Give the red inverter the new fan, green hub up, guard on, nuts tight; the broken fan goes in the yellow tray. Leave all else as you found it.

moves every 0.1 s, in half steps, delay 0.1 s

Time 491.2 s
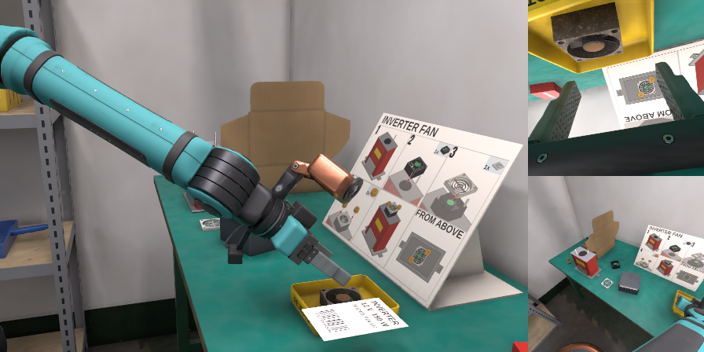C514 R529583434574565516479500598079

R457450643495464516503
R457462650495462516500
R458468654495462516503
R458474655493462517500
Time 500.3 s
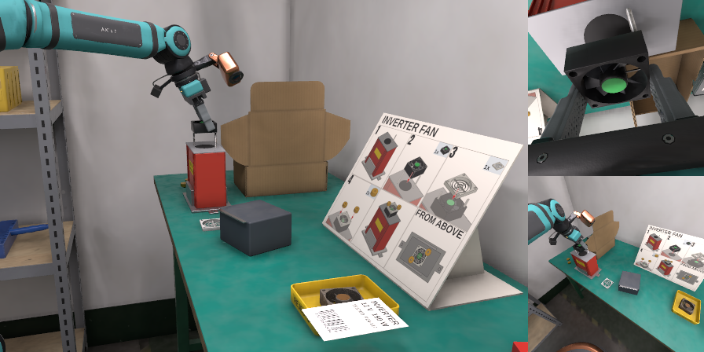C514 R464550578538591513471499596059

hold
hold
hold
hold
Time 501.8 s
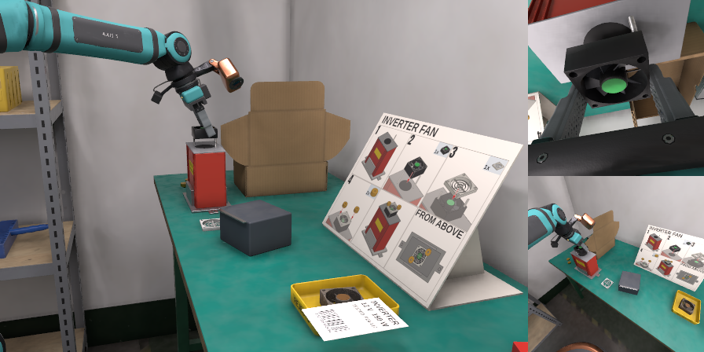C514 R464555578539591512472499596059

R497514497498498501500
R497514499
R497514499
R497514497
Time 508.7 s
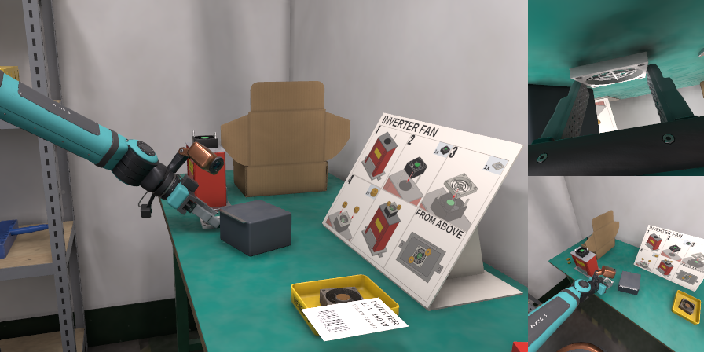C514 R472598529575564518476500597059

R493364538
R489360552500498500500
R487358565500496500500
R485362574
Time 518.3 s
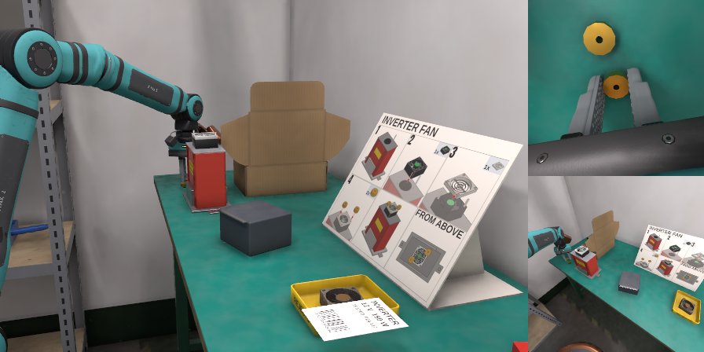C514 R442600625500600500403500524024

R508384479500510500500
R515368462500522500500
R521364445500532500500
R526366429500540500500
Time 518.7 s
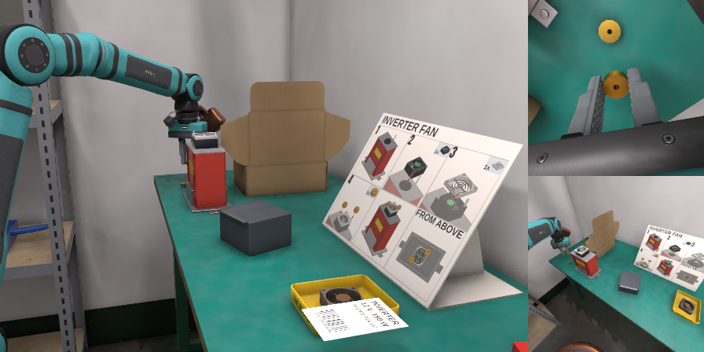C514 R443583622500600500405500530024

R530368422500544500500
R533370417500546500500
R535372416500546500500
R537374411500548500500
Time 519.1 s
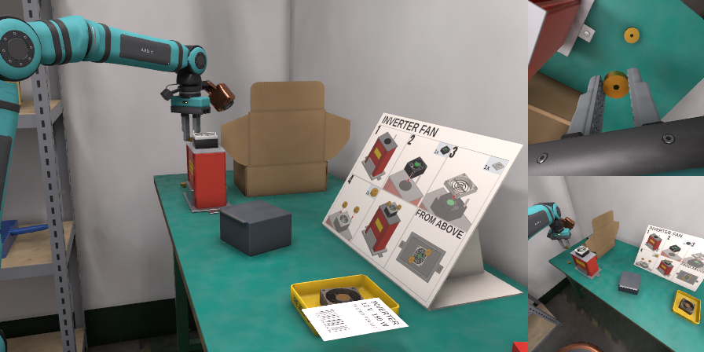C514 R447563611500600500414500551024

R539376410500548500500
R544384405500548500500
R549392401497548499500
R558416392497550499500
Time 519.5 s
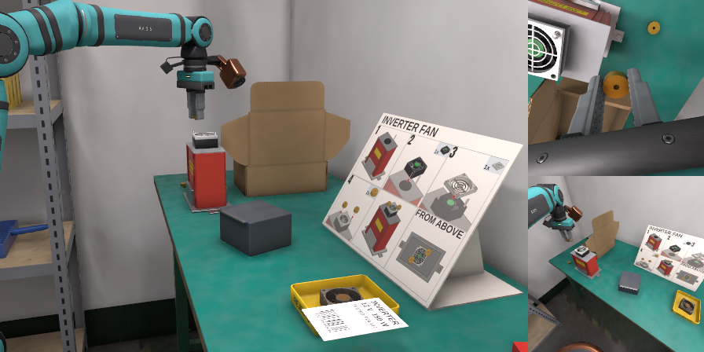C514 R454545597500600501430499571024

R567446387497550499500
R567492393500548500500
R561530406500544500500
R545556429500534500500
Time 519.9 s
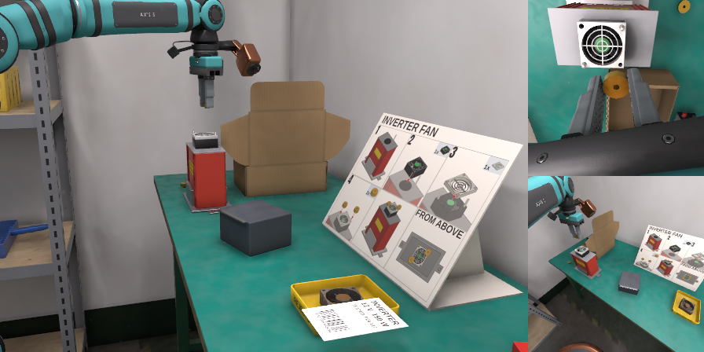C514 R463538581500600501451499587024

R529564453499524498500
R514560472
R506552486
R502536493
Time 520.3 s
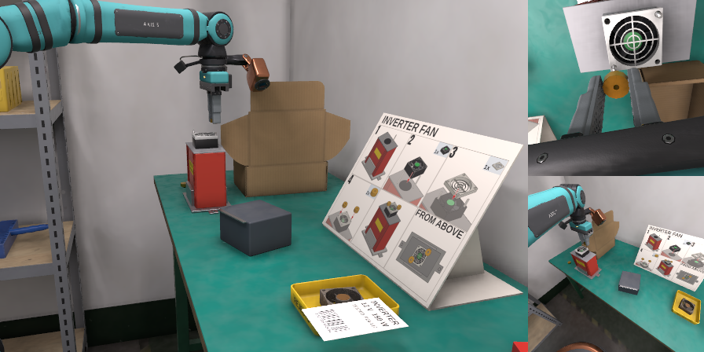C514 R468547573500600501463499593024

hold
hold
hold
hold
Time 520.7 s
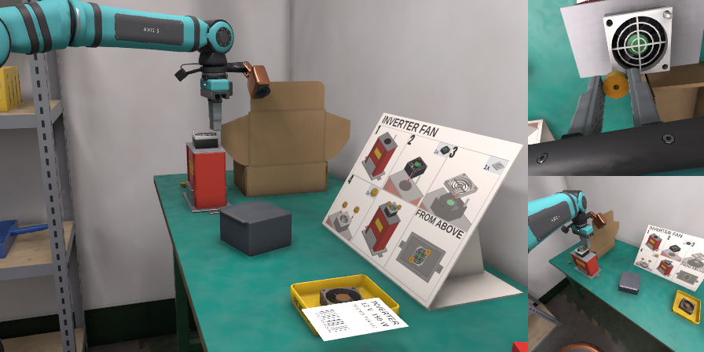C514 R469551573501600501463500593024

hold
R496500501
hold
R494504502498502501500
R496508499
R497512499
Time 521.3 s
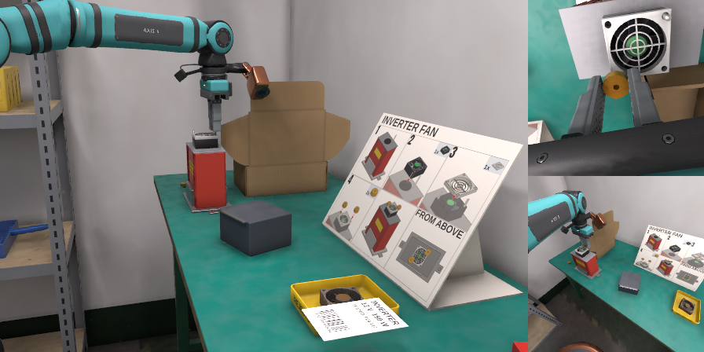C514 R468551573500600500464500593024

R497510499500500500500
R497506499
hold
hold
R498500501500540500500
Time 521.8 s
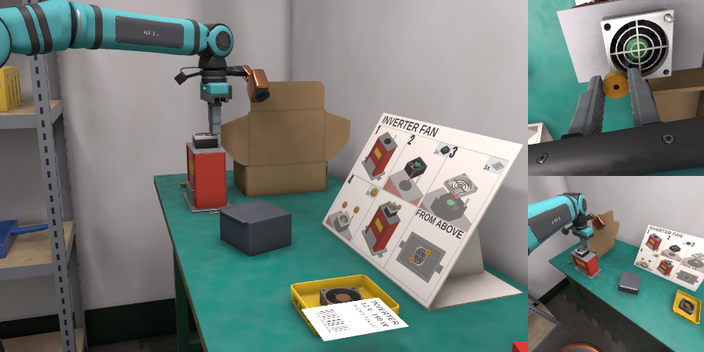C514 R468553573500600500464500593024

R498500501500580500500
R498500501500616500500
R498500501500630500500
R498500501500636500500
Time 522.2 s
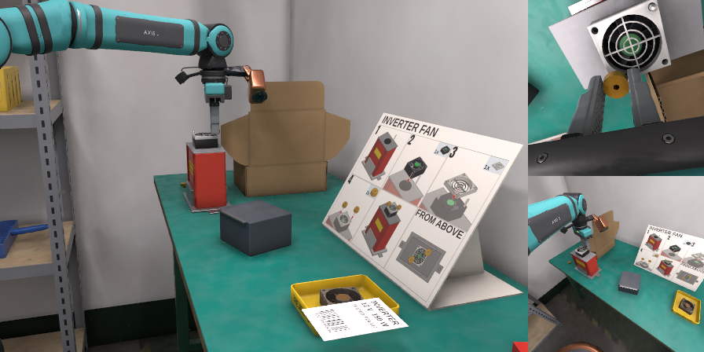C514 R468553573500600500494500600024

R498500501500638500500
R498500501500638500500
R500500500500638500500
R500500500500638500500
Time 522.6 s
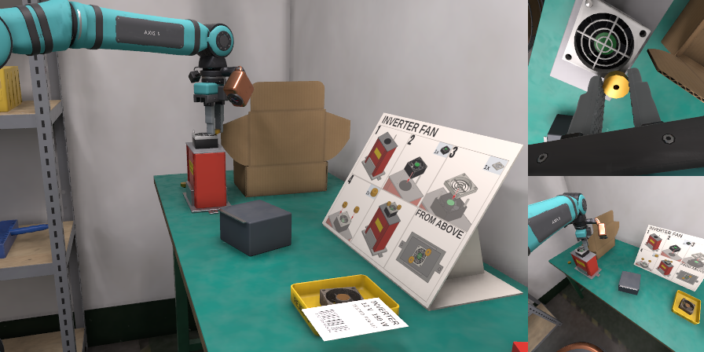C514 R468553573500600500554500584024

R499500498500638500500
R499500498500638500500
R499500498500638500500
R499500498500638500500
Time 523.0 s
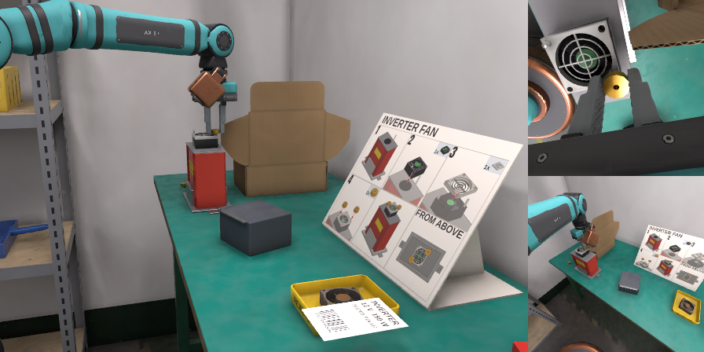C514 R468553573500600500598500518024

R497500499500632500500
R497500499500598500500
hold
hold
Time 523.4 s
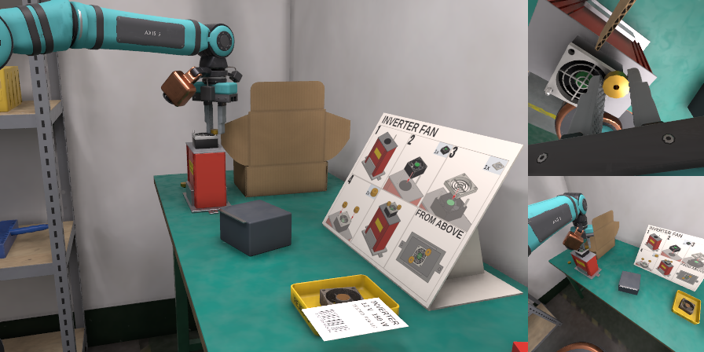C514 R469553573500600500587500451024

hold
hold
hold
R497498499
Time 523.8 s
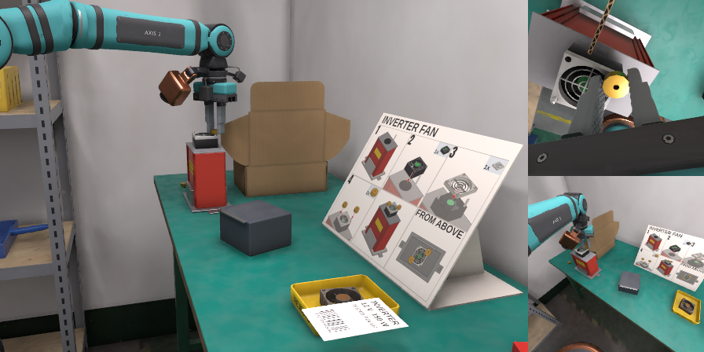C514 R469553573500600500582500443024

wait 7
R497498499500494500510
R497498499500460500500
R497500499499418498500
R497500499499386498500
R497498499500368500500
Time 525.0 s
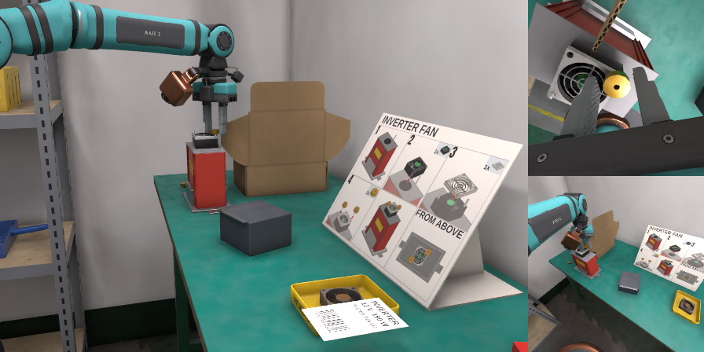C514 R468553573500600500590500456034

R497498499500362500500
R499498498500360500500
R499498498499360498500
R497498499499360498500
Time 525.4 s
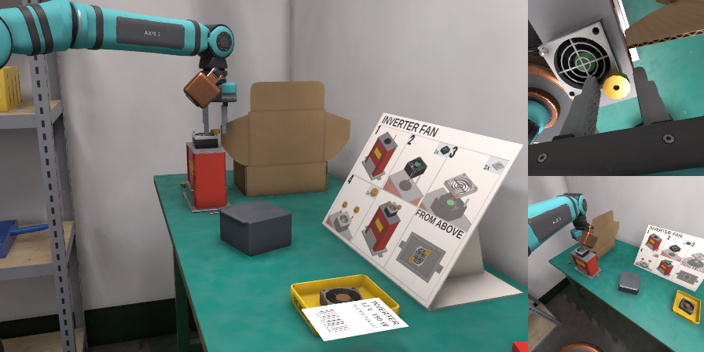C514 R468554573500600500597500526034

R497496499499360498500
R497496499500360500500
R499496498500360500500
R499498498500362500500
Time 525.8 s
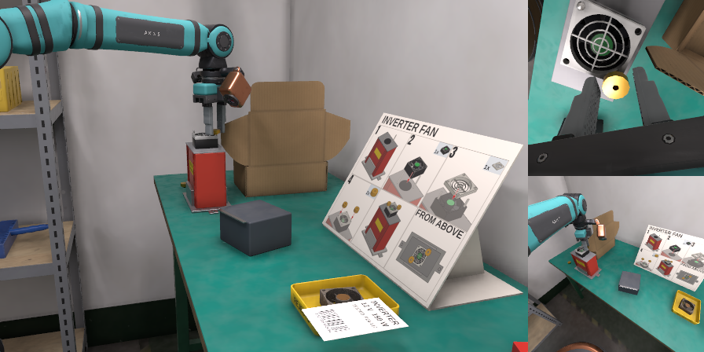C514 R468553573500600500553500585034

R497498499500362500500
R497498499500368500500
R497498499502402499500
R497498499502442499500
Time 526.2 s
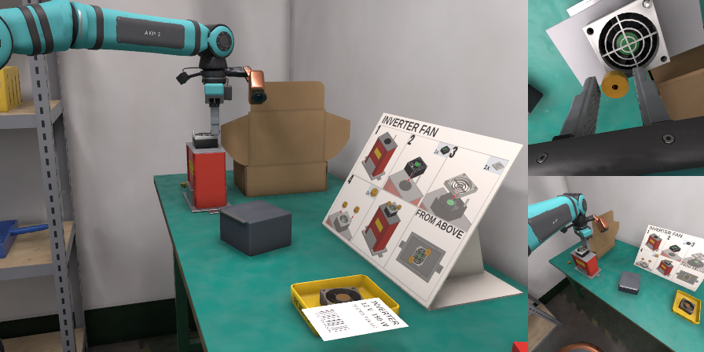C514 R468553573500600499483501598034

hold
hold
R499498498
hold
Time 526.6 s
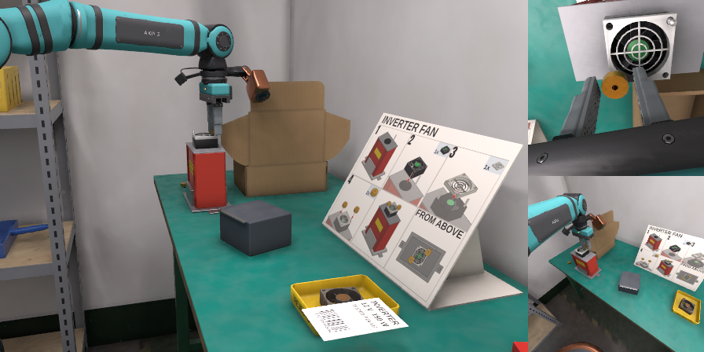C514 R468554573500600500458500591034

R499498498500500500485
hold
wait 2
R497498499500506500500
R497498499500542500495
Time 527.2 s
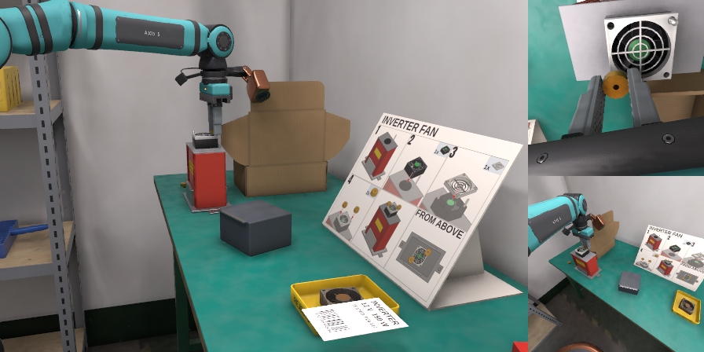C514 R468554573500600500458500591024

R497498499500582500500
R497498499500616500500
R497498499500632500500
R497498499500638500500
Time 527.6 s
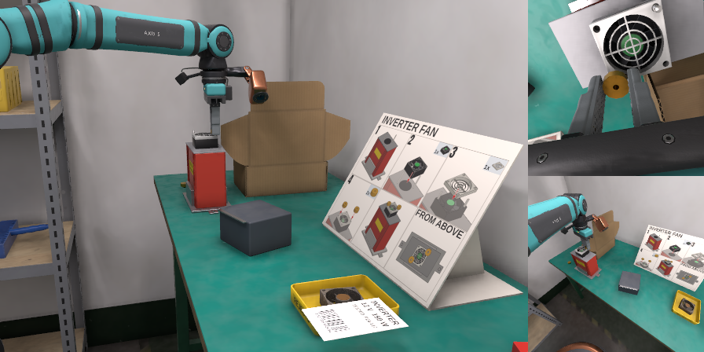C514 R468554573500600500489500599024

R497496499500638500500
R497496499500640500500
R497496499500640500500
R497496499500640500500
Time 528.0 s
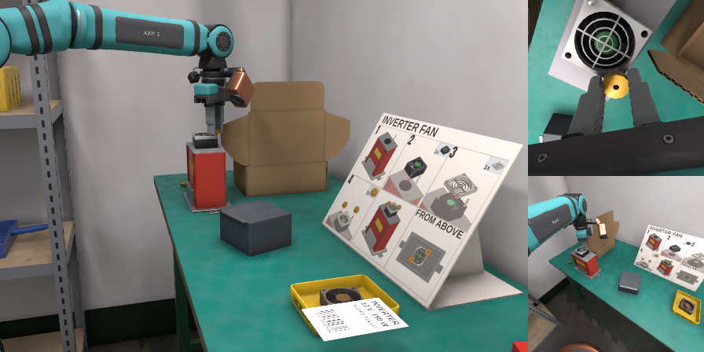C514 R468554573500600500559500581024

R497496499500640500500
R497496499500640500500
R497496499501640502500
R497496499501640502500
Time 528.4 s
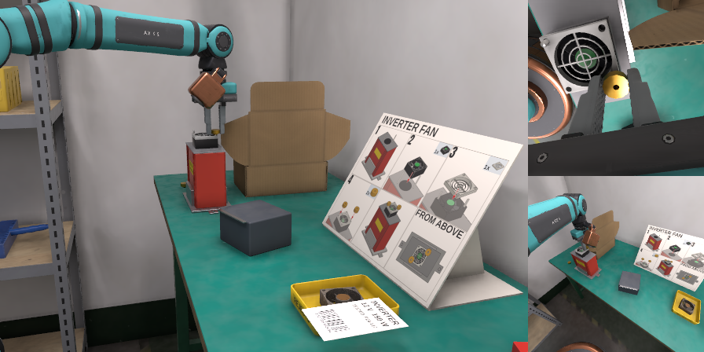C514 R468554573501600500598499519024

R497496499501634502500
R497496499500598500500
R497496499500558500500
hold
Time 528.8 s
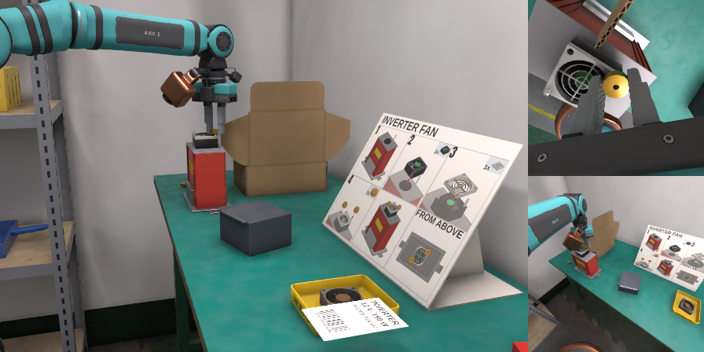C514 R469554573500600500587499451024

hold
hold
hold
R497496499500458500511
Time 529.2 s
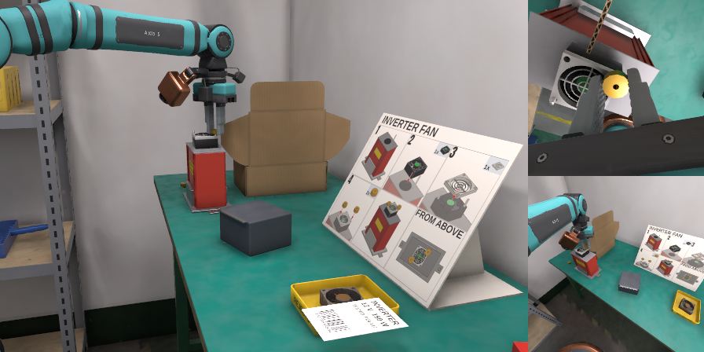C514 R468554573500600500581500442023

R497496499500416500500
R497496499500382500500
R499498498500368500500
R499498498500362500500
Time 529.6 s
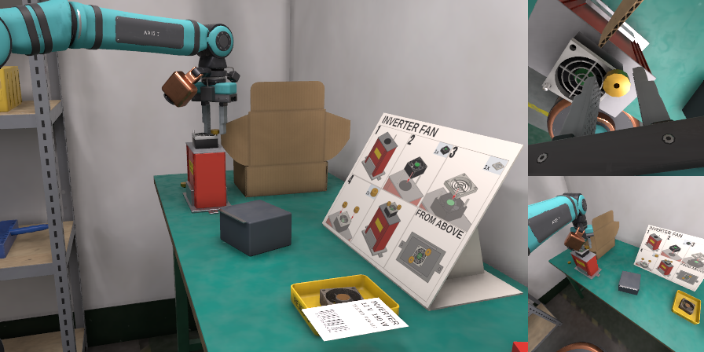C514 R468553573500600500596500471034

R499498498500360500500
R497498499500360500500
R497498499500360500500
R497498499499360498500
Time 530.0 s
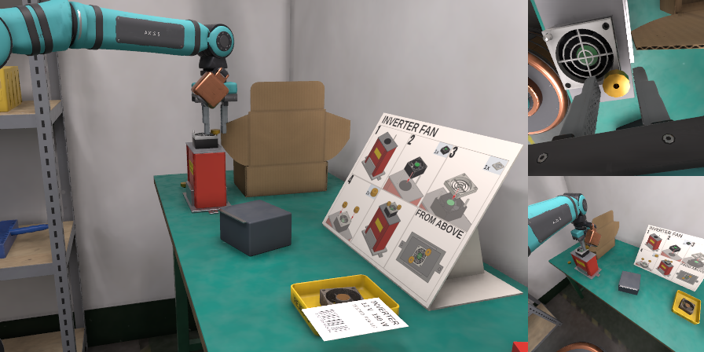C514 R468553573500600500590500543034

R497496499499360498500
R499496498499360498500
R499496498500360500500
R499498498500360500500
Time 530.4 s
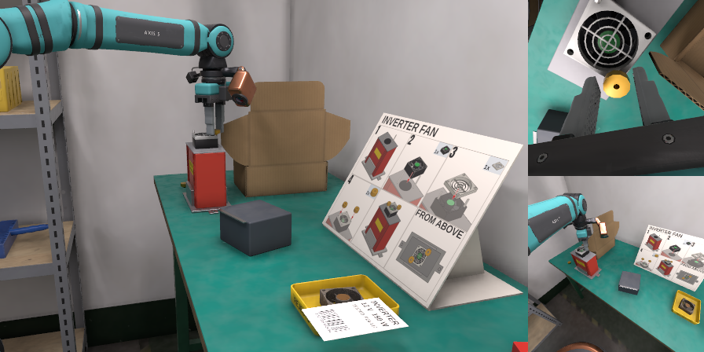C514 R468553573500600500537500593034

R499498498500368500500
R497498499502402499500
hold
R497498499502476499500
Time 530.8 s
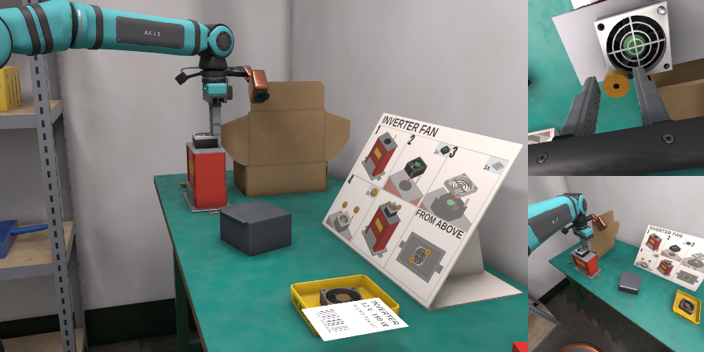C514 R468553573500600499468501595034

hold
R499498498500498500500
hold
hold
R498498501500500500485
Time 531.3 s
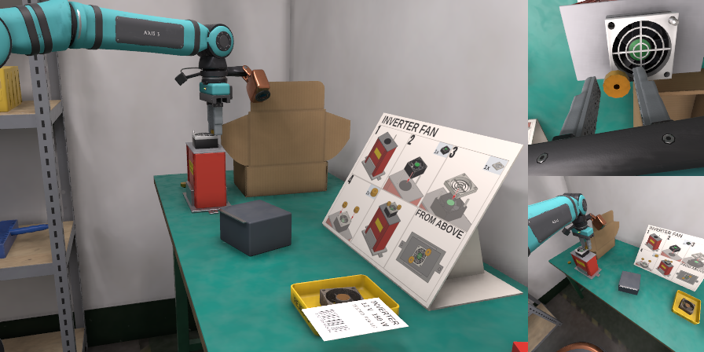C514 R468553573500600500458500591034

hold
hold
R499496498
R499496498500508500500
R499496498500542500494
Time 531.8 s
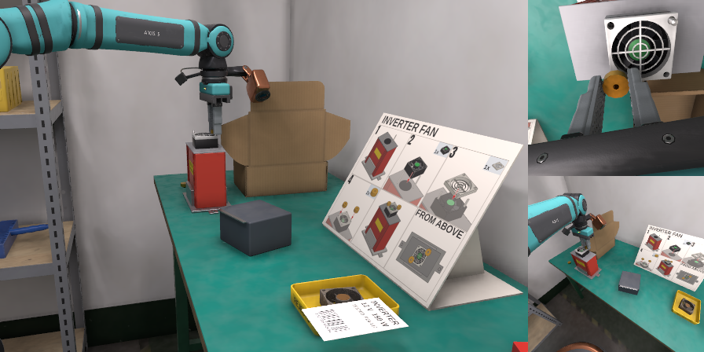C514 R468553573500600500458500591024

R499496498500582500500
R499496498500616500500
R499496498500632500500
R499496498500638500500
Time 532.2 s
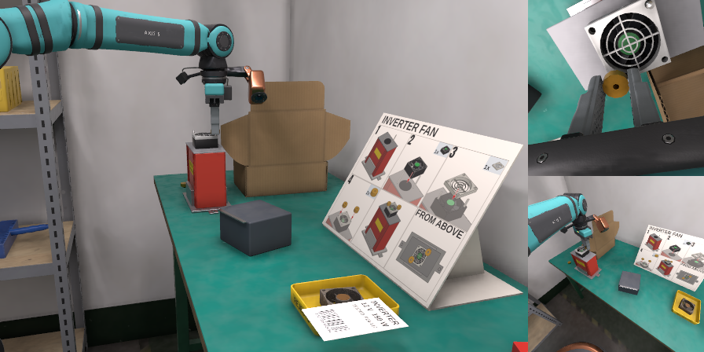C514 R468553573500600500499500600024

R499496498500638500500
R499496498500640500500
R499496498500640500500
R497496499500640500500
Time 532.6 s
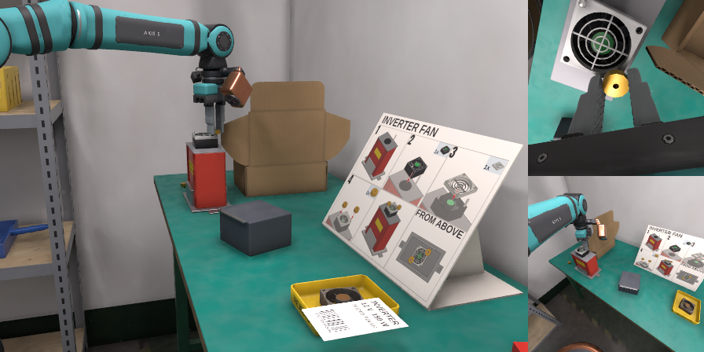C514 R469553573500600501567499575023

R497498499500640500500
R497498499500640500500
R497498499500640500500
R497498499501640502500
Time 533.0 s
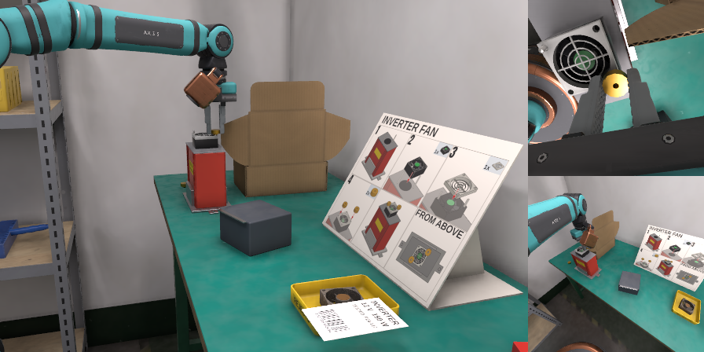C514 R468553573501600500600499509023

R497496499501632502500
R499496498501598502500
R499496498501558502500
hold
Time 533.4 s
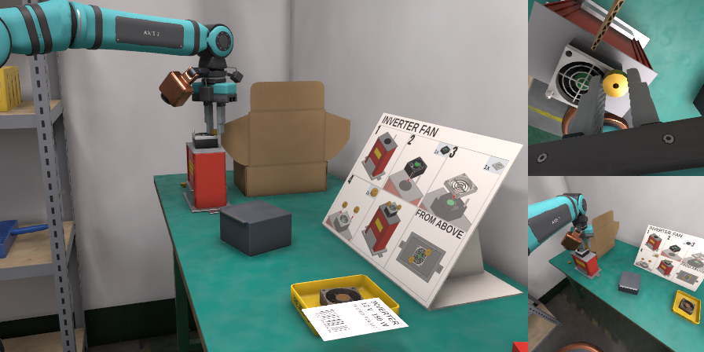C514 R468553573501600500585499447023

hold
hold
hold
R497496499500458500511
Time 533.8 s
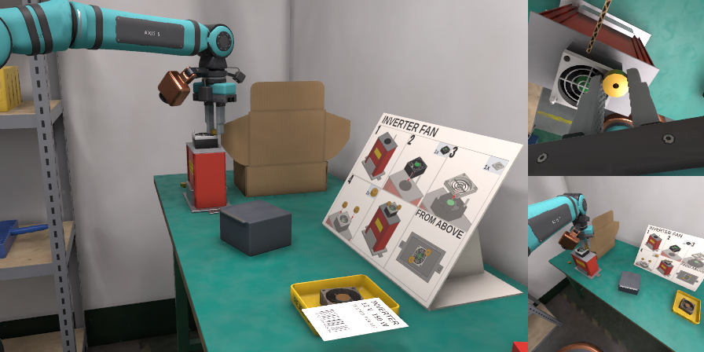C514 R468553573500600500581500442023

R497496499500418500500
R497496499500382500500
R500498500500368500500
R500498500500362500500
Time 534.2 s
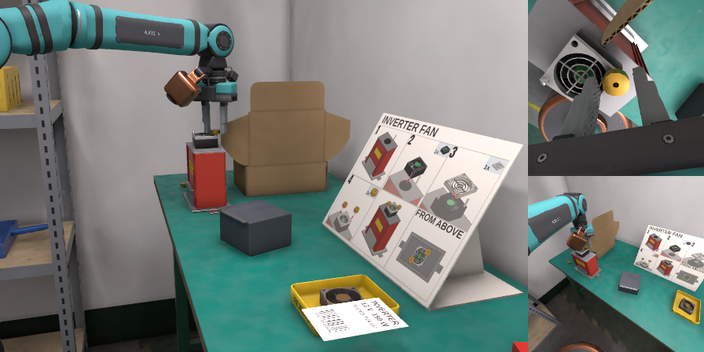C514 R468553573500600500598500479034

R500498500500360500500
R497498499500360500500
R497498499500360500500
R497498499499360498500
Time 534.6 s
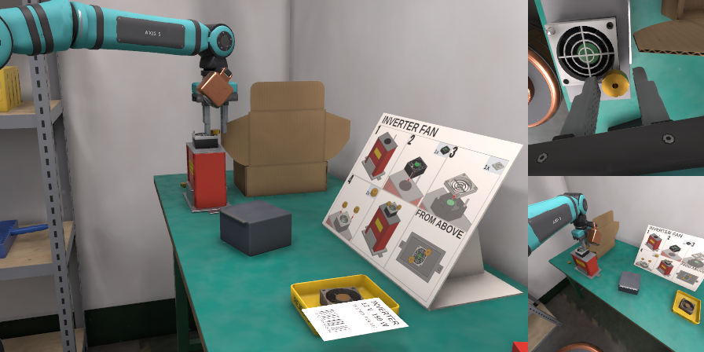C514 R469553573500600500586500550034

R497498499499360498500
R497496499502360499500
R497496499500360500500
R499496498500360500500
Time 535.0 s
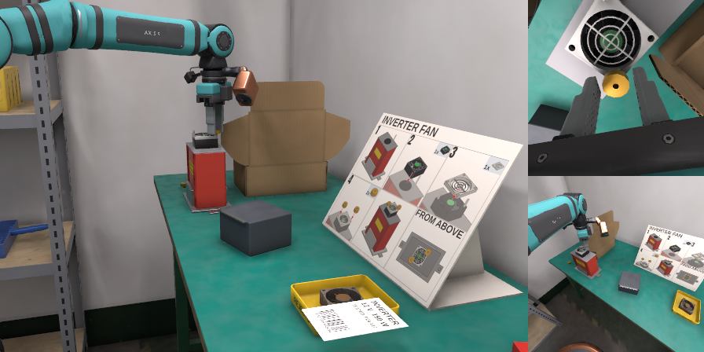C514 R468553573500600500529500596034

R499498498500368500500
R499498498502402499500
R497498499502442499500
hold
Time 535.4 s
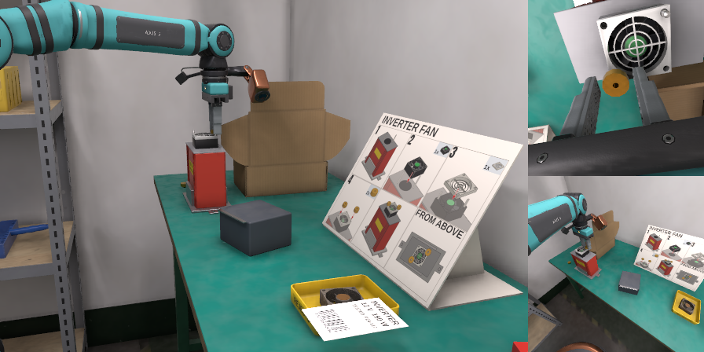C514 R469553573500600499469501595034

hold
hold
hold
R499498498500500500485
hold
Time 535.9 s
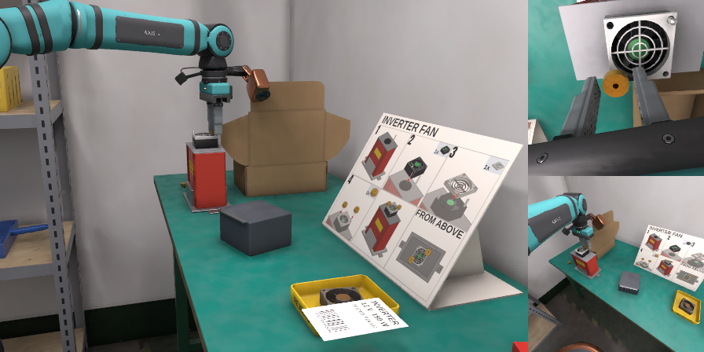C514 R468553573500600500459500591034

hold
hold
R500498500500508500500
R500498500500542500494
R500498500500582500500
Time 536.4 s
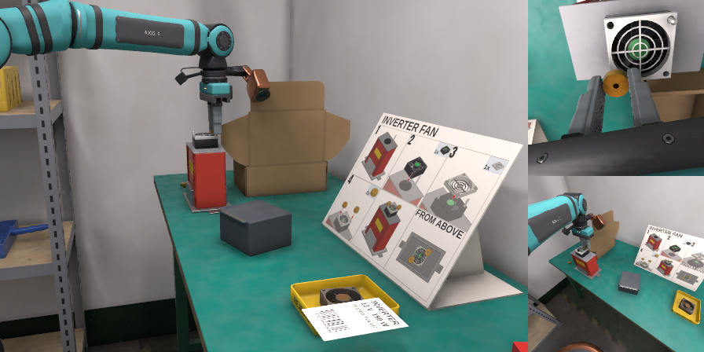C514 R468553573500600500459500591024

R500498500500616500500
R499498498500632500500
R499498498500638500500
R499498498500640500500
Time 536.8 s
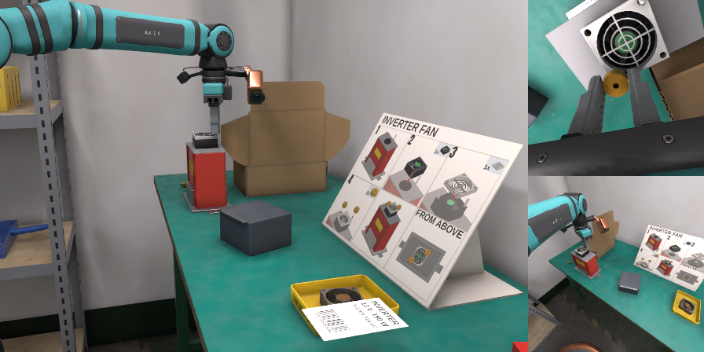C514 R468553573500600500508500600024

R499496498500640500500
R499496498500642500500
R499496498500640500500
R499496498500642500500
